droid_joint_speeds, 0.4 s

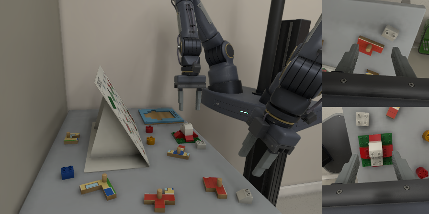R joints -8 37 18 122 -45 32 -6, 370 -47 136, 7 16 -98, 93 -37 0, 56. L joints 23 36 2 103 -2 34 -42, 462 290 99, 12 -29 -95, 37 90 -23, 56. Torso joints 575. Base. Camera 920 561 367, -54 -79 -28, -83 56 4

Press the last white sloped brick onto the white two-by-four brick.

[0.00, 0.00, 0.00, 0.00, 0.00, 0.00, 0.00, 0.49, 0.08, 0.13, 0.04, 0.12, -0.29, -0.51, -0.41, 0.49, 0.000, 0.000, 0.000, 0.000]
